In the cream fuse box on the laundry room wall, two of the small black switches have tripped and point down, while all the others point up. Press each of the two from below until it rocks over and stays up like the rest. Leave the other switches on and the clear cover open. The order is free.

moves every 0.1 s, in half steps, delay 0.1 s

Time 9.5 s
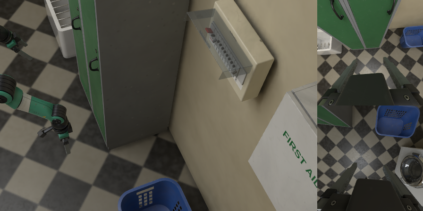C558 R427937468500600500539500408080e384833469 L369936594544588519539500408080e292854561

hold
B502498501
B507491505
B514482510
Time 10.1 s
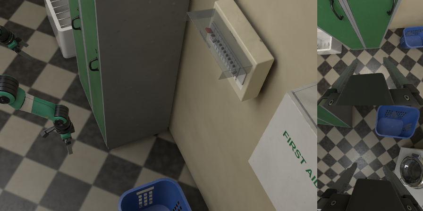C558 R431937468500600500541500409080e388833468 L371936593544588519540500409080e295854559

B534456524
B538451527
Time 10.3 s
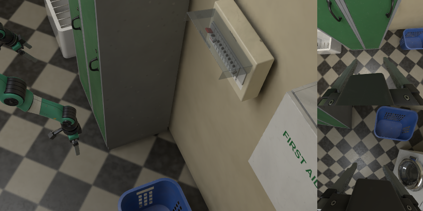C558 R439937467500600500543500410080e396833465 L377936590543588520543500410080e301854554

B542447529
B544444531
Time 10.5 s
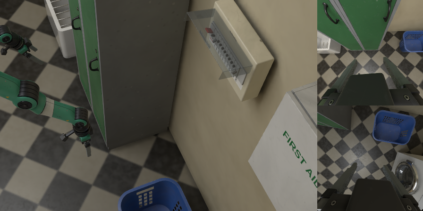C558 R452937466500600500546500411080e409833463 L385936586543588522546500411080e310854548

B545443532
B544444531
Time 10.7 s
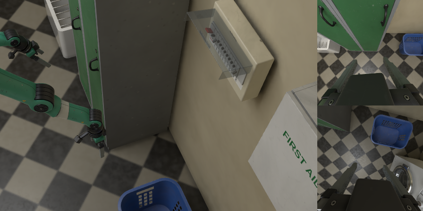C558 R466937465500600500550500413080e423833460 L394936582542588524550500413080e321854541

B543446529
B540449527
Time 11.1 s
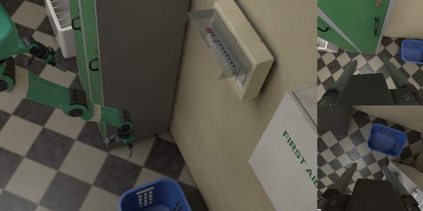C558 R495937465500600500557500418080e452833456 L413936576540588527557500418080e344854528

B523470517
B517479512
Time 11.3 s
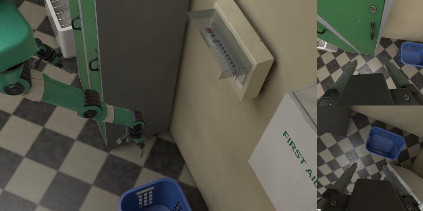C558 R505937465500600500559500420080e463833456 L420936574539588528559500420080e352854524

B509488507
hold
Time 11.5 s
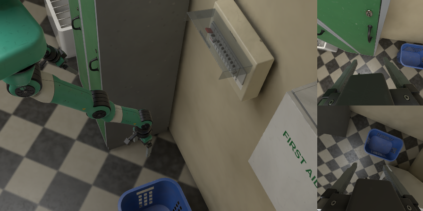C558 R512937466500600500561500421080e469833456 L424936573538588529561500421080e357854522

hold
hold
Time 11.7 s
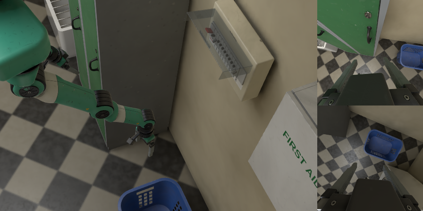C558 R513937466500600500561500421080e471833456 L425936573538588529561500421080e359854522

hold
hold
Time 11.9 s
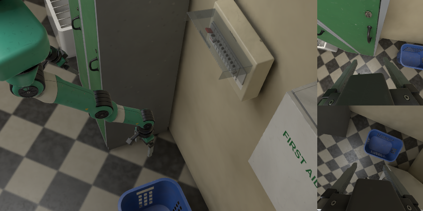C558 R512937466500600500561500421080e470833456 L424936573538588529561500421080e358854522

R519494509504502494460
R539488517507504485460
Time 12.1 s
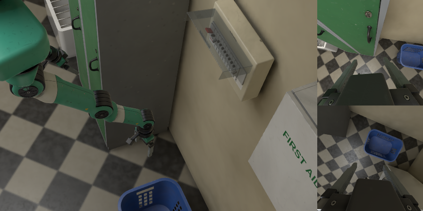C558 R512937466500600500561500421080e470833456 L424936573538588529561500421080e358854522

R568476527514506475460
R589466535517506467460
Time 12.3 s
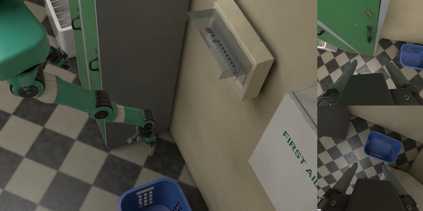C558 R515936468504600502560499420069e470833456 L425936573538588529561500421080e358854522

R605452540521508460460
R614438543525508456460
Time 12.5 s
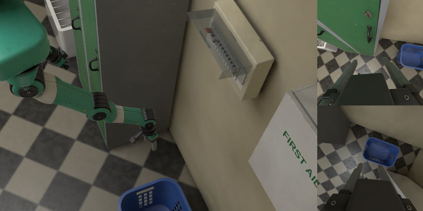C558 R522934470512599506559498419040e468835455 L425936573538588529561500421080e358854522

R616426543527510454467
R613414541526510452500
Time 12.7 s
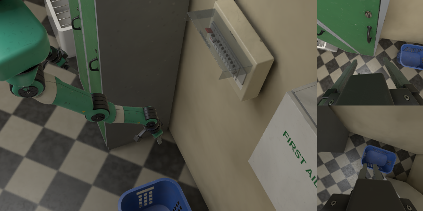C558 R530929474523597512557497418011e467836454 L425936573538588529561500421080e358854522

R609402538526510450500
R603394536526508450500
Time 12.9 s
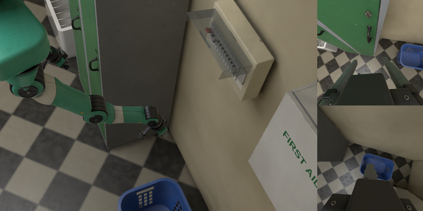C558 R539923477535592518554496416000e465838454 L425936573538588529561500421080e358854522

R595384533526508450500
R587374529526506452500
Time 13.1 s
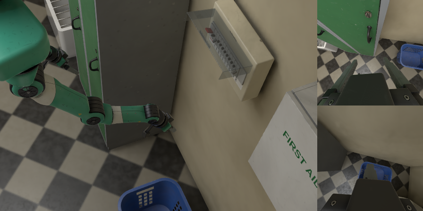C558 R546915480546585523552495415000e463839453 L425936573538588529561500421080e358854522

R578364524528506452500
R570358521528506450500
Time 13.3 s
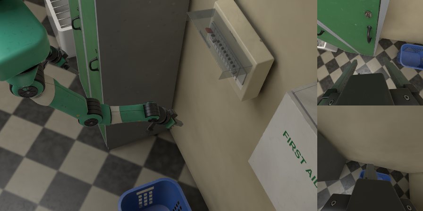C558 R553906482557577528550495413000e461841452 L425936573538588529561500421080e358854522

R560350518528506450500
R549344514526506450500
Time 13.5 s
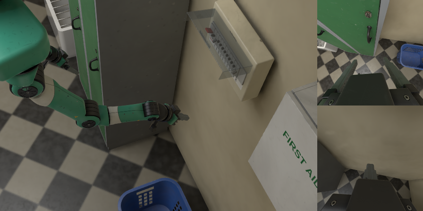C558 R558895484566567532548495412000e459842451 L425936573538588529561500421080e358854522

R537338511526506450500
R527332508526504450500
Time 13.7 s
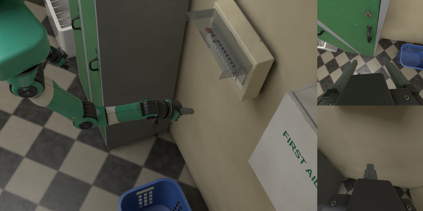C558 R562884485575556536546496411000e457844450 L425936573538588529561500421080e358854522

R514330503526504452500
R506328500526502452500
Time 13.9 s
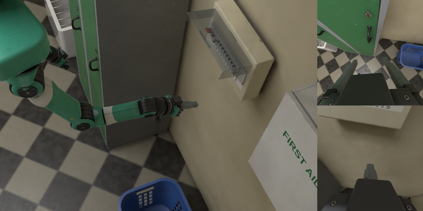C558 R564871486581544538544496410000e454845450 L425936573538588529561500421080e358854522

R494328496526502452500
R483332493525502454500
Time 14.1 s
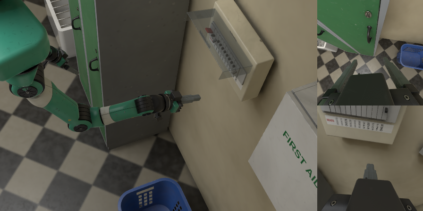C558 R564859485586531540543497410000e452846449 L425936573538588529561500421080e358854522

R477344492523502458500
R471360492521502462500
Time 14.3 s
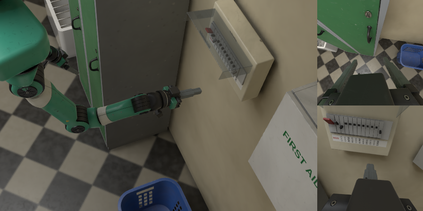C558 R563846485589518541542498409000e450847448 L425936573538588529561500421080e358854522

R473384492518500469500
R475410494514500475500
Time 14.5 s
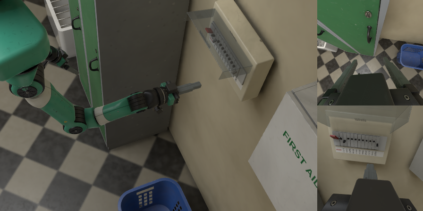C558 R561836484591508541541499409000e448848448 L425936573538588529561500421080e358854522

R484442495509500483500
R490468497
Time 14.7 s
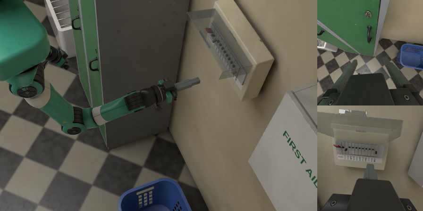C558 R559829484591500541541500409000e446849448 L425936573538588529561500421080e358854522

hold
hold
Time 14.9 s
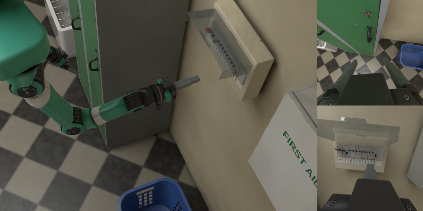C558 R558826483591498541541500409000e446849447 L425936573538588529561500421080e358854522

hold
hold
R518504503
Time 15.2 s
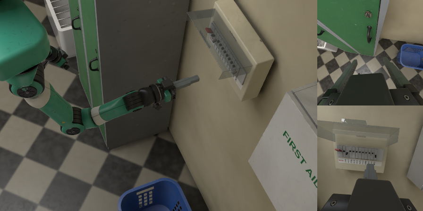C558 R558826483591497541541500409000e446849447 L425936573538588529561500421080e358854522

R540508505498502502500
R567512507498502504500
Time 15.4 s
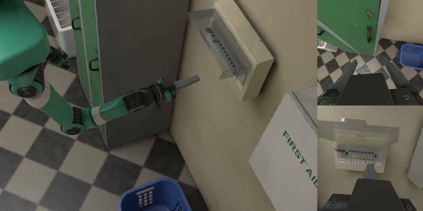C558 R559826483591497541541500409000e446849447 L424936573538588529561500421080e358854522

R585516510
R595518513498502506500
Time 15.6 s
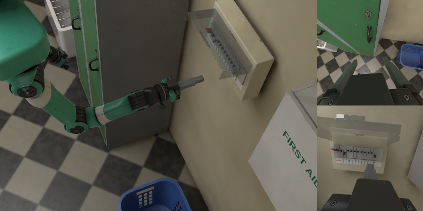C558 R564827484591498541541500409000e449848448 L425936573538588529561500421080e358854522

R599518514498502506500
R602516518496504506500
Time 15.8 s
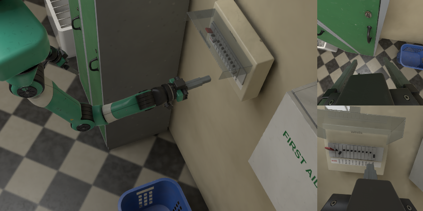C558 R571828485591499541541500409000e455845449 L425936573538588529561500421080e358854522

R600514520
R590510521
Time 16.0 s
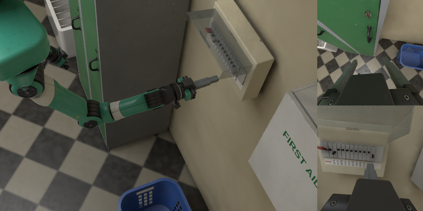C558 R579830487592501540540500408000e461841450 L425936573538588529561500421080e358854522

R576508520
R557506516
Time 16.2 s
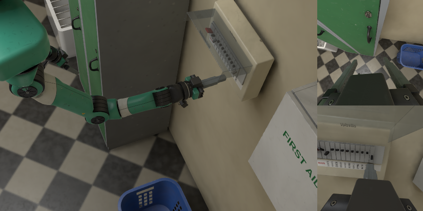C558 R586830488592502539539500408000e468836452 L425936573538588529561500421080e358854522

R541502511
R527496506
